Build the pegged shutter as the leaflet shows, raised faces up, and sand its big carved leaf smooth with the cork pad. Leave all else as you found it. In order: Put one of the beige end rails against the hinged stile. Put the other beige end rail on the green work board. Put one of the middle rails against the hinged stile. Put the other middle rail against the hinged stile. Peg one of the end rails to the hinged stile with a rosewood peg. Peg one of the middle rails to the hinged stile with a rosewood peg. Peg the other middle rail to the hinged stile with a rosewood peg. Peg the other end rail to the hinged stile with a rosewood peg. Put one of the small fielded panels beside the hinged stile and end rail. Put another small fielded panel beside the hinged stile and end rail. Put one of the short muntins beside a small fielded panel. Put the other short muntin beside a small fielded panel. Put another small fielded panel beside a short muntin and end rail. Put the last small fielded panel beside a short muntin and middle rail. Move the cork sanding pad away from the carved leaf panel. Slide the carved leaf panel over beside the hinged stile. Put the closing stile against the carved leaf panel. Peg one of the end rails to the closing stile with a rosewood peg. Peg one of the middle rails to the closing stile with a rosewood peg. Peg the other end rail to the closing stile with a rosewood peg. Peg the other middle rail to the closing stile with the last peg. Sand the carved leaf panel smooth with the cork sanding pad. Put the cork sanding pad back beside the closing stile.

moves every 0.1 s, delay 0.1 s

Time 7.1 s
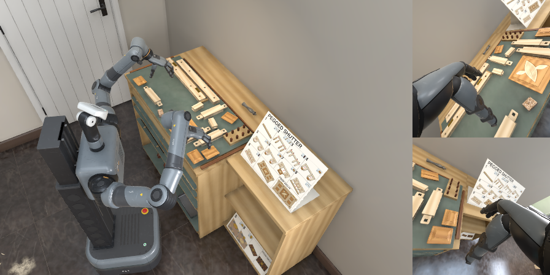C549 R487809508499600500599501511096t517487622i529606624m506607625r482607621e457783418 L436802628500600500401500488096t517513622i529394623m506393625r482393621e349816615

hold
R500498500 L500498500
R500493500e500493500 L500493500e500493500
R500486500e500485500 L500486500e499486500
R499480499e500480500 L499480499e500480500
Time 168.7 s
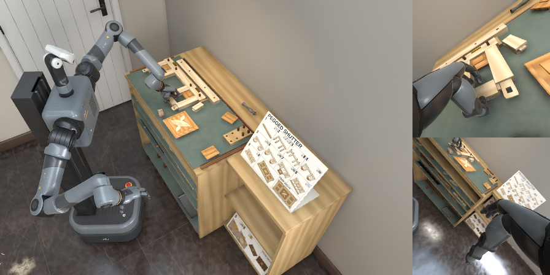C549 R419820433500600500568500573096t517487622i529606623m506607625r482607621e328813426 L446856632502600496426499432016t517477608i526433609m506455564r486458557e372752663

hold
hold
L500503501
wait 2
L506503505500502501500
L512503509500503501500
L519503513499503501500
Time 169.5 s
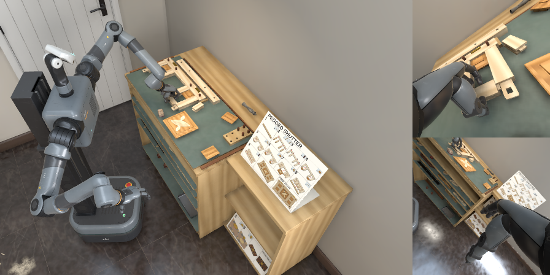C549 R419820433500600500568500573096t517487622i529606623m506607625r482607621e328813426 L447856633502600496425499433016t517477608i526433609m506455564r486458557e372753663

L524503515e511499495
L526503517
L525503516
L519502512
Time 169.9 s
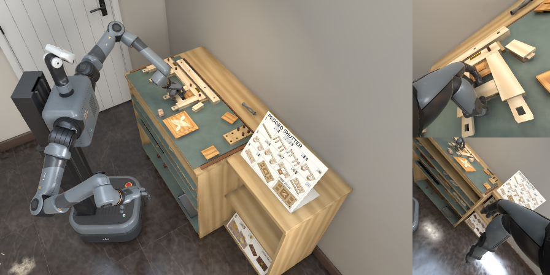C549 R419820433500600500568500573096t517487622i529606623m506607625r482607621e328813426 L456856639501600495424497435016t517477608i526433609m506455564r486458557e375752661

L512503508
L507503505
hold
hold
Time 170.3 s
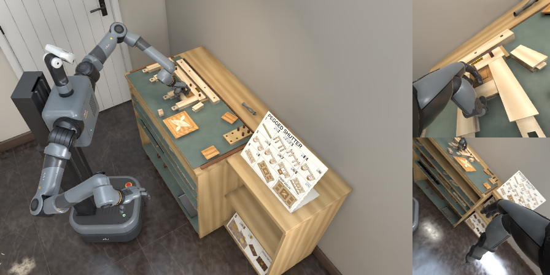C549 R419820433500600500568500573096t517487622i529606623m506607625r482607621e328813426 L462856642501600495424497435016t517477608i526433609m506455564r486458557e378753660

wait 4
L500502501t501496499i500503499
L500501501t500501500i500501500
L500500501i500499500
L500497501t500502500i500498500
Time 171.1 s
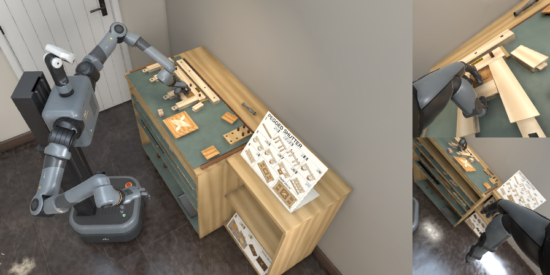C549 R419820433500600500568500573096t517487622i529606623m506607625r482607621e328813426 L462856642501600495424497435017t517477608i526433609m506455564r486458557e378753660

L500482500t500503500i500497500
L500466499t500502500i500496500m500501504r500501503
L499461500m500501507r500502506
L499465500m500502507r500502506
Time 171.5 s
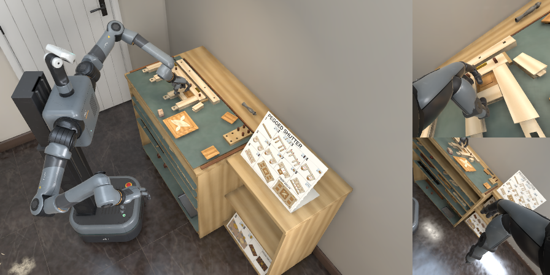C549 R419820433500600500568500573096t517487622i529606623m506607625r482607621e328813426 L462846643501600495424498435021t517480608i526429609m506456566r487458558e374751661

L500480500t500499500m500500506r500501506
Lm500500504r500500504
Lm500499503r500500503
L500500500
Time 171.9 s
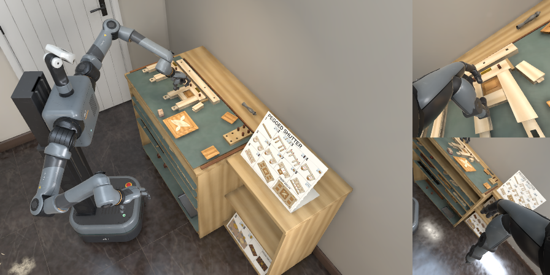C549 R419820433500600500568500573096t517487622i529606623m506607625r482607621e328813426 L462839643501600495424498435020t517479608i526428609m506456573r487460565e369750663

Lm500500501 B500500499
B500500490
B500500473
R500500499 L501500499 B500500454
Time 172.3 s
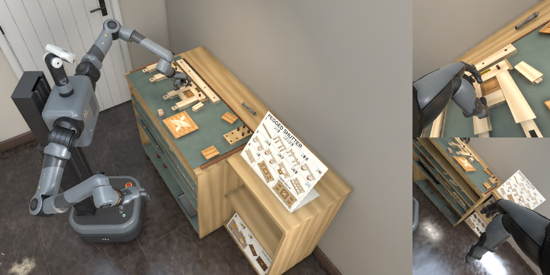C549 R417820432500600500569500572096t517487622i529606623m506607625r482607621e327813426 L463839641501600495423497437020t517479608i526428609m506456575r487460566e370750662

R499501498 L501500497 B500500441
B500500437
R499500499 B500500442
B500500454
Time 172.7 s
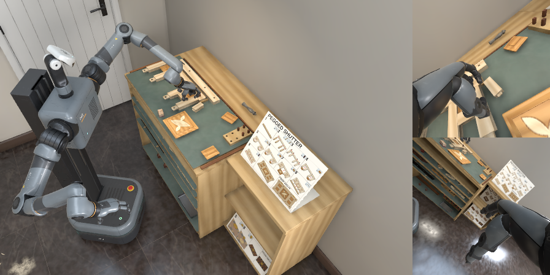C549 R396821417500600500581500559096t517487622i529606623m506607625r482607621e308813427 L478839614500600495413497451020t517479608i526428609m506456575r487460566e389750653

B500500471
B500500489
R502500502 L500500502
hold
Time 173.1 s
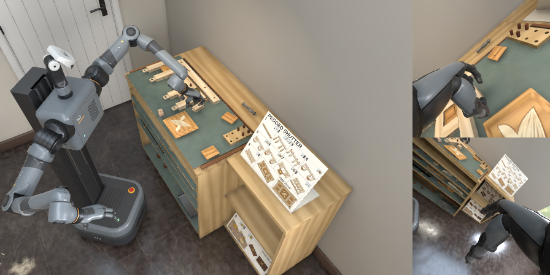C549 R386820412500600500585500553096t517487622i529606623m506607625r482607621e296813429 L483839603500600495410497457020t517479608i526428609m506456575r487460566e399750646

hold
hold
hold
L500500502500492500500t500501500
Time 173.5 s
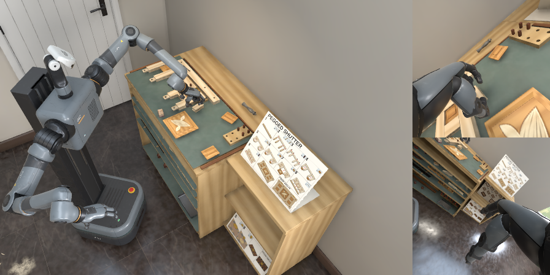C549 R387820413500600500585500553096t517487622i529606623m506607625r482607621e297813429 L483839604500600495410497457020t517479608i526428609m506456575r487460566e399750647

L501501505500484500500
L502501505500481501500
L501501505501481501500
L501501505501481501500
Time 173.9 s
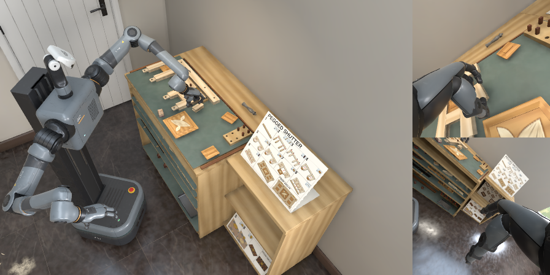C549 R387820413500600500585500553096t517487622i529606623m506607625r482607621e297813429 L483839606500600494422497438021t517479608i526428609m506456575r487460566e401749645

L501501505501481500500
L501501504500481500500
L501501505500481501500
L501501505501481501500
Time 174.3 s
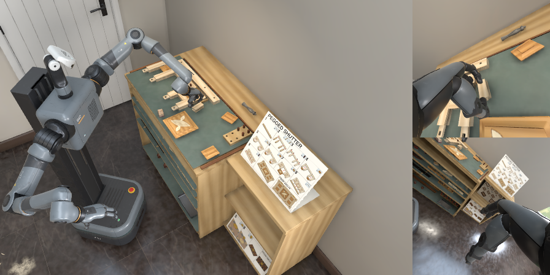C549 R387820413500600500585500553096t517487622i529606623m506607625r482607621e297813429 L484840608501600495443497418021t517479608i526428609m506456575r487460566e406750640

L501502505501481501500
L501501505501481501500e511500487
L501501505500482501500e510500488
L501501505500482500500
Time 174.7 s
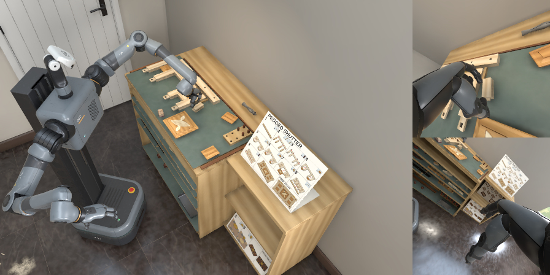C549 R387820413500600500585500553096t517487622i529606623m506607625r482607621e297813429 L484840610501600497468497405021t517479608i526428609m506456575r487460566e411750635

L501501505501481501500
L501501505501481501500
L501501505500481501500
L501501505500481500500
